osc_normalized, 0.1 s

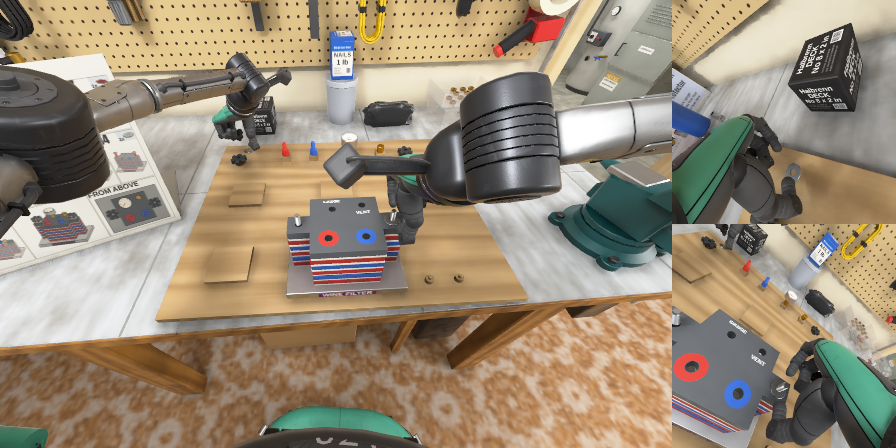R 377 -70 114, 4 -1 -100, 99 11 4, 21, tips 17 22 107, 17 72 108, 6 43 74, -10 40 66, -22 39 59. L 706 276 27, 2 3 -100, -62 -78 -4, 21, tips 17 -22 106, 17 -72 107, 6 -44 74, -10 -40 66, -21 -39 60. Base. Head 3 44. Camera 115 4 394, 66 4 -75, 5 -100 0

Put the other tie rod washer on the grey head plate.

[0.011, -0.006, 0.043, 0.000, 0.000, 0.000, 0.57, 0.000, 0.000, 0.000, 0.000, 0.000, 0.000, 0.000, 0.000, 0.000, 0.000, 0.000, 0.000, 0.000, 0.000, 0.000, -0.011, -0.010, -0.030, 0.000, 0.000, 0.000, 0.57, 0.000, 0.000, 0.000, 0.000, 0.000, 0.000, 0.000, 0.000, 0.000, 0.000, 0.000, 0.000, 0.000, 0.000, 0.000, 0.000, 0.000, 0.000, 0.000, 0.000]
